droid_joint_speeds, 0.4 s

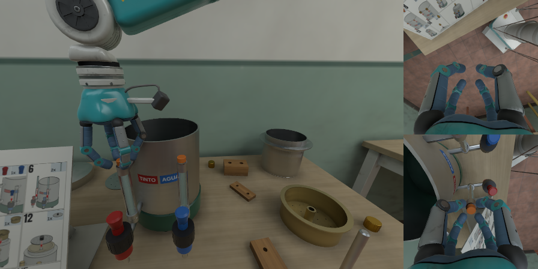R joints 103 30 -99 90 -73 67 153, 446 -43 254, 0 0 -100, -20 98 0, 26, tips 0 -20 123, 21 0 123, 0 20 123, -19 0 123. L joints 61 88 -49 125 -80 92 -42, 354 352 332, 0 -1 -100, -10 -100 1, 30, tips 0 22 123, 22 0 123, 0 -22 123, -22 0 123. Torso joints 502. Base. Camera 156 -47 395, 80 -48 -35, -51 -86 0

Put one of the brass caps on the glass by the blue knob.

[0.04, 0.02, 0.02, 0.01, 0.03, 0.04, -0.01, 0.59, 0.000, -0.036, 0.000, 0.038, 0.000, 0.000, 0.000, 0.038, 0.000, -0.037, 0.000, 0.000, 0.00, 0.00, 0.00, 0.00, 0.00, 0.00, 0.00, 0.76, 0.000, 0.000, 0.000, 0.000, 0.000, 0.000, 0.000, 0.000, 0.000, 0.000, 0.000, 0.000, 0.000, 0.000, 0.000, 0.000]
